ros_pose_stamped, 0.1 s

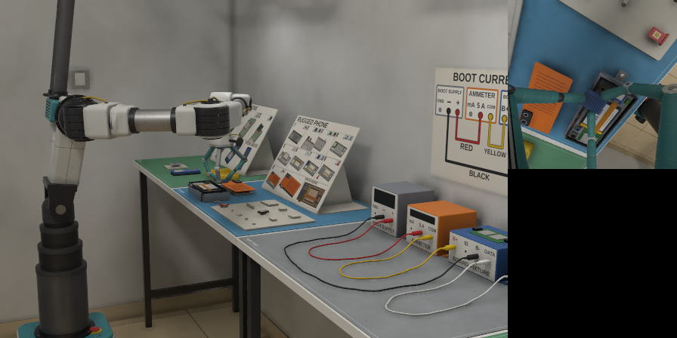R 542 -89 38, 2 5 -100, -100 4 -2, 31, tips 0 -19 166, 21 11 167, -21 10 167. Base. Camera -232 -2102 518, 40 90 -19, 91 -41 0
pose: {position: {x: 0.5421, y: -0.0888, z: 0.0380}, orientation: {x: -0.692, y: 0.722, z: 0.010, w: 0.026}}
gripper: {position: 0.0311}
thumb: {thumb_x: 0.0000, thumb_y: -0.0191, thumb_z: 0.1658}
index: {index_x: 0.0212, index_y: 0.0110, index_z: 0.1673}
middle: {middle_x: -0.0206, middle_y: 0.0098, middle_z: 0.1671}
base: {forward: 0.0000, left: 0.0000, turn_left: 0.000}

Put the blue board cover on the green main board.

pose: {position: {x: 0.5152, y: -0.0240, z: 0.0380}, orientation: {x: -0.701, y: 0.712, z: 0.014, w: 0.033}}
gripper: {position: 0.0161}
thumb: {thumb_x: 0.0000, thumb_y: -0.0190, thumb_z: 0.1660}
index: {index_x: 0.0151, index_y: 0.0092, index_z: 0.1651}
middle: {middle_x: -0.0145, middle_y: 0.0080, middle_z: 0.1645}
base: {forward: 0.0001, left: 0.0000, turn_left: 0.000}
